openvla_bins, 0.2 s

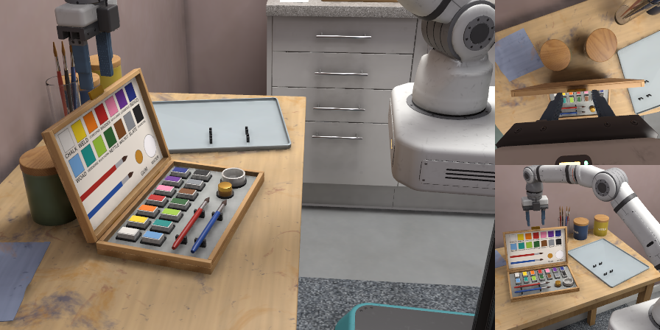R -246 -146 986, 1 88 47, 28 -45 85, 56. Base. Camera 562, -1 -89 -46

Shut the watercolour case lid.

128 128 128 128 128 128 129 128 128 128
